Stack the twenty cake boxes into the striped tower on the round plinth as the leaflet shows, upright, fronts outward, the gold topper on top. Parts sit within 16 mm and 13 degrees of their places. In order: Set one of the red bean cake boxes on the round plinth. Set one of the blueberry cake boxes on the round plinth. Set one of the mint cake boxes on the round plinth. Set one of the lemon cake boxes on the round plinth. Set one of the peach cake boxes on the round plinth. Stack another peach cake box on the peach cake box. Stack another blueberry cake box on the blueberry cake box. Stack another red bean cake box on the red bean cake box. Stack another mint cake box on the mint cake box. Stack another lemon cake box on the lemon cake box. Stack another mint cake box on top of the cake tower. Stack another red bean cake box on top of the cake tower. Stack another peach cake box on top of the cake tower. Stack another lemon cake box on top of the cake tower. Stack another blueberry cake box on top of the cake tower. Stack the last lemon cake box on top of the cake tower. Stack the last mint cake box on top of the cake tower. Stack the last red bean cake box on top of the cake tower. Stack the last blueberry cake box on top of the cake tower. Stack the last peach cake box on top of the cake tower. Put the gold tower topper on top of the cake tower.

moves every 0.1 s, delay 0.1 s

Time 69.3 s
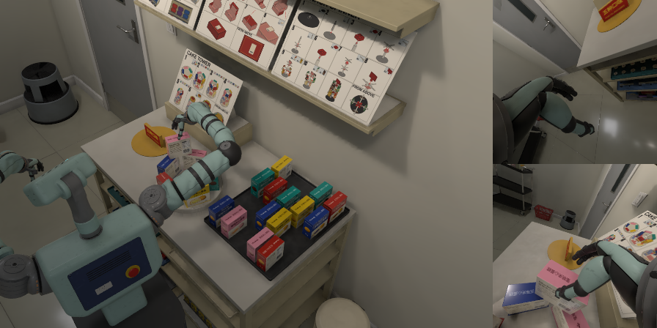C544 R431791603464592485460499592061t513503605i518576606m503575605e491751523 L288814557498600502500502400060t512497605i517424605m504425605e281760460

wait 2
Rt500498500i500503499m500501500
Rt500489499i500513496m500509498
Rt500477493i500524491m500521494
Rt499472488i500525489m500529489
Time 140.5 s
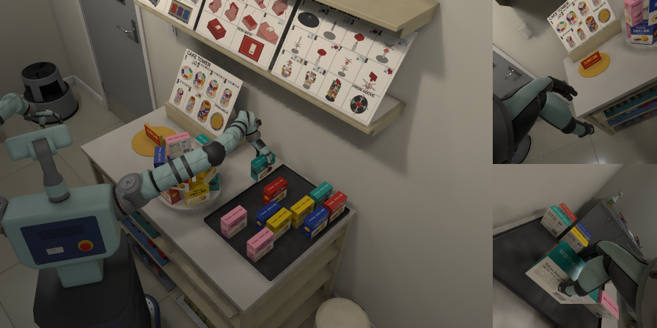C544 R524801575500600501572501430041t513511604i518564605m503565606e477751522 L296790606515598489441500420061t512497604i518424605m503424605e246759527

R465444512499473500500t501515498i499492499m500494499
R457453514500466499500t501517498i499491499
R453462516500463500500
R451472517499462500500m500493498
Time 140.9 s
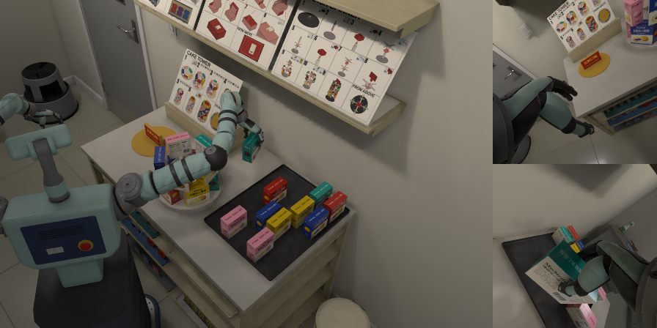C544 R509779581501600501594500467041t513512604i517565605m503565606e479750514 L296790606515598489441500420061t512497604i518424605m503424605e246759527

R451481517499461500500t500514498
R451489517500461501500t500513498i500491499m501494498e502505497
R451495516500461501500i500492499
R450498517500461501500t500512499
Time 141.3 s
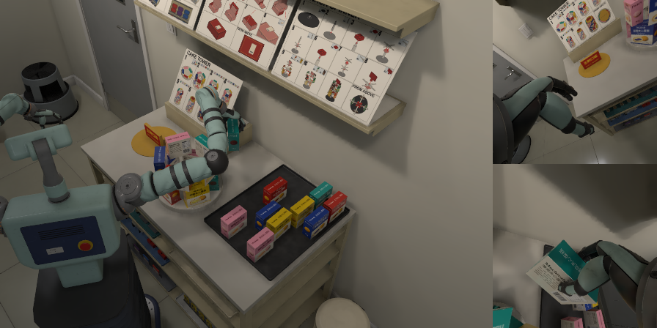C544 R488773588501600500597499525041t513511605i517564606m503564605e480752512 L296790606515598489441500420061t512497604i518424605m503424605e246759527

R450498517500461501500i500493499m500495499
R451497516500461501500t500513498
R452498516500462501500
R457498515500465501500t501515498i500492499
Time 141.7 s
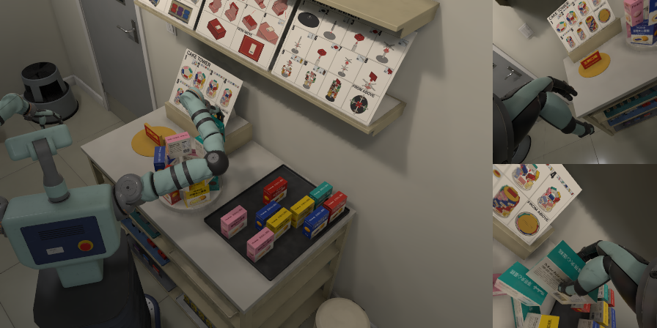C544 R467773596501600500567500574041t513511605i518564606m503565605e479751513 L296790606515598489441500420061t512497604i518424605m503424605e246759527

R462498512500469501500
R469498510501476501500
R476498507501481501500
R484498504500487500500t500513498
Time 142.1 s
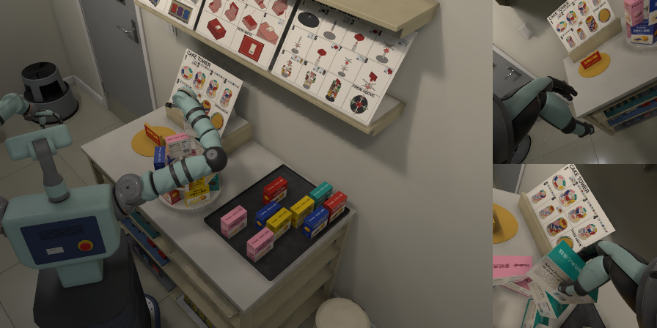C544 R452773601500600500532500595041t513511605i518564606m503565605e478749515 L296790606515598489441500420061t512497604i518424605m503424605e246759527

R490498502500492500500
R494499501
hold
R499498498
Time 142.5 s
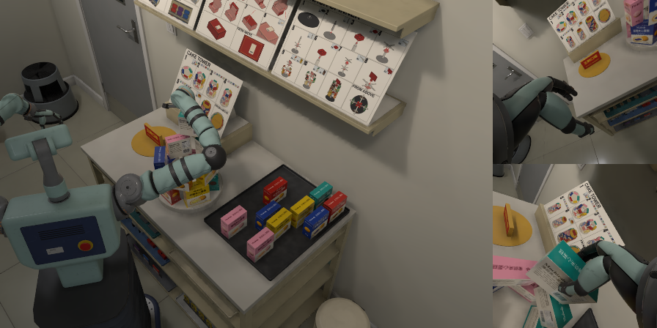C544 R448773603500600500522500598041t513511604i518564606m503565605e478748516 L296790606515598489441500420061t512497604i518424605m503424605e246759527

hold
hold
R499499501501499500500
R498501503
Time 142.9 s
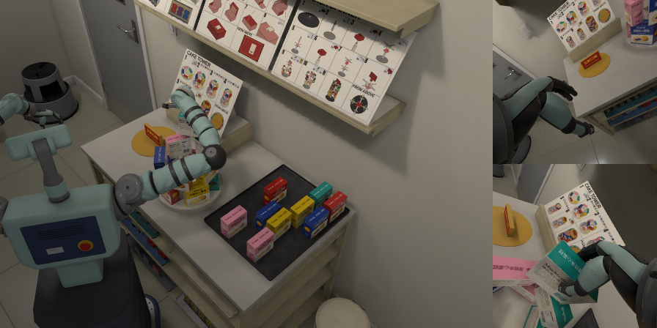C544 R448773603500600500521500598041t513511604i518564606m503565605e478748516 L296790606515598489441500420061t512497604i518424605m503424605e246759527

R498506503501499500500
R498510503501498499500
R499510501
R499507499
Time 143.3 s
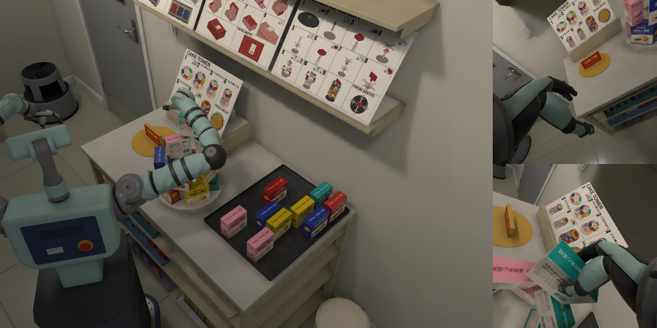C544 R448777605501600501519499598041t513511604i518564606m503565605e478749516 L296790606515598489441500420061t512497604i518424605m503424605e246759527

R499504498
R499501498t501510499i500495499m500496499
R499500499t500503500i500498500m500499500
R499500499t500499500i500501500m500501500
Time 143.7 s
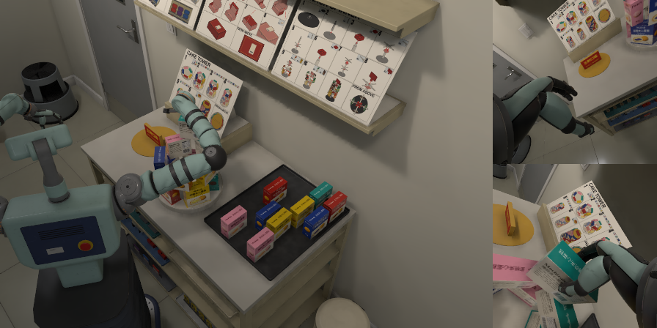C544 R448779605501600501519498598041t513511604i518564606m503565605e478749516 L296790606515598489441500420061t512497604i518424605m503424605e246759527

Rt500499500i500501500m500501500
Rt500498500i500502500m500502500
Rt500498500i500502500m500502500
Rt500495500i500507500m500506500
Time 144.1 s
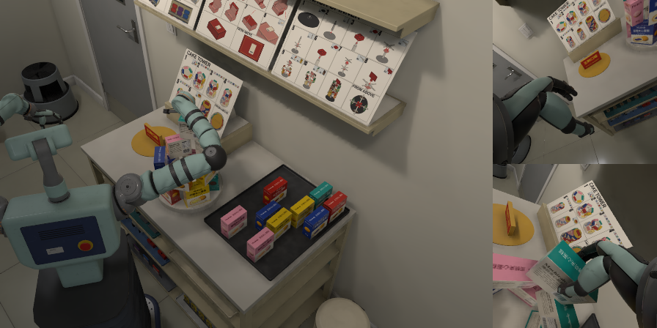C544 R448780605501600501519498598046t513508605i518567606m503567606e478749516 L296790606515598489441500420061t512497604i518424605m503424605e246759527

Rt500493500i500509500m500509500
R499497498t500495500
R499495499t500498500
R499487499
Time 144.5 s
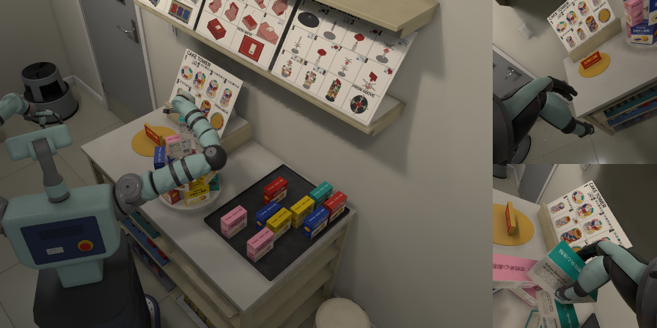C544 R448780605501600501519498598060t513503605i518575606m503575606e478749516 L296790606515598489441500420061t512497604i518424605m503424605e246759527

R499478498
R499474498
R500475499
R499480499
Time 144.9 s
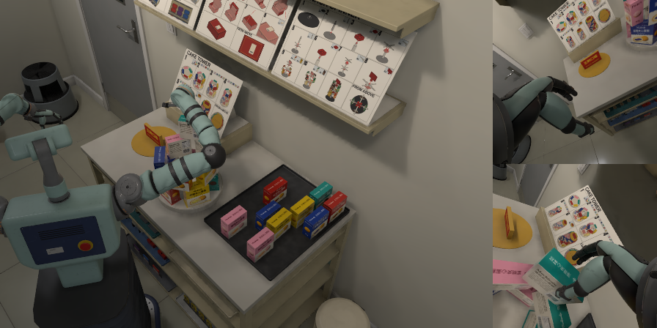C544 R448770605501600501519498598060t513503605i518576606m503576606e477747518 L296790606515598489441500420061t512497604i518424605m503424605e246759527

R499486499
R499492498
hold
hold
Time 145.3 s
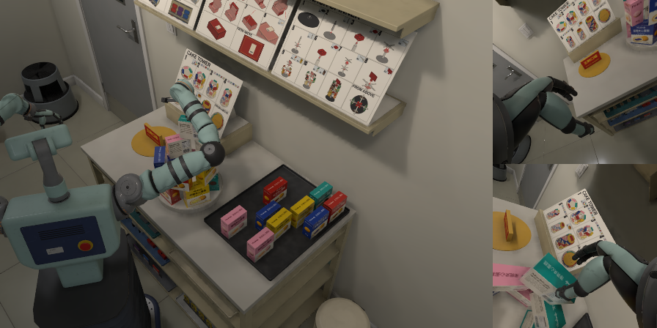C544 R447766605501600501519498598060t513503605i518576606m503576606e476747518 L296790606515598489441500420061t512497604i518424605m503424605e246759527

R500498499
B498499500
B493497501
B487493503
B481490505
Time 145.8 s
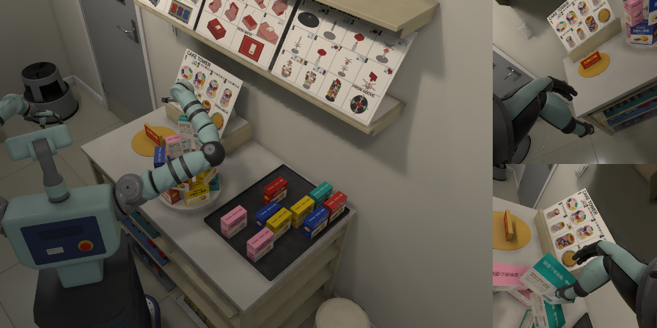C544 R448767604501600501519499598060t513503605i518576606m503576606e478747516 L296791605515598488441500419061t512497604i518424605m503424605e247759523

B475487506
B469484506
B463482507
B458479509
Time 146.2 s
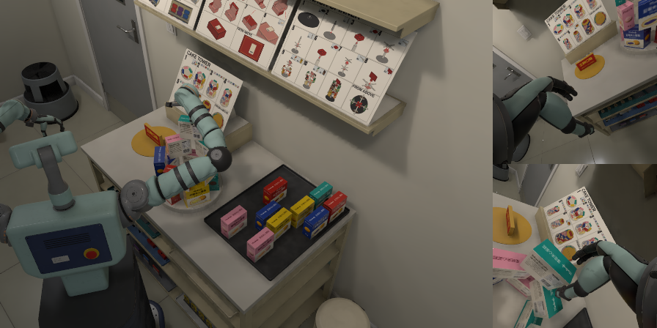C544 R455766595501600501517498599060t513503605i518576606m503576606e487747507 L303790593516598489442500418061t512497604i518424605m503424605e256758510

B454476510
B450474511
B446473511
B443471512
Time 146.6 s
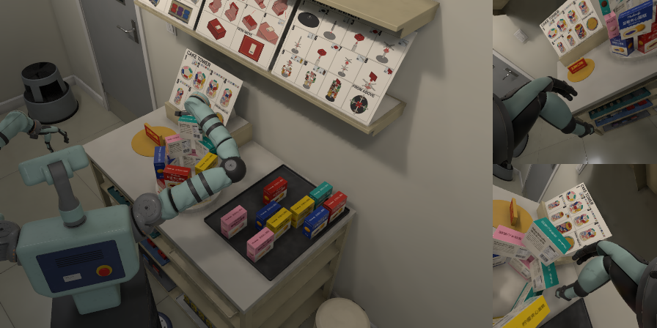C544 R466766580501600501514498599060t513503605i518576606m503576606e501747493 L314790573516598490445500417061t512497604i518424605m503424605e270759488

B440469513
B439468513
B438468513
B437468513
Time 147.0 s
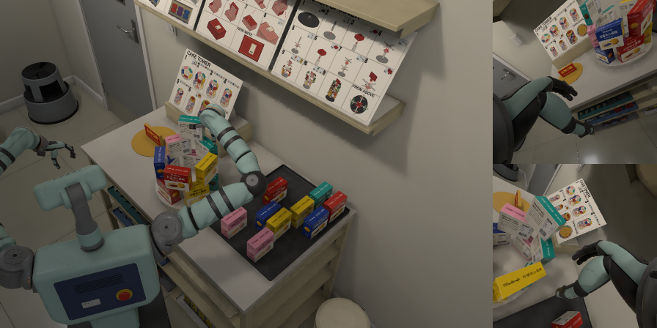C544 R481766561501600502510498599060t513503605i518576606m503576606e520747476 L329790548516598490448500414061t512497604i518424605m503424605e289759461

B436467513
B437467513
B438468513
B440469513
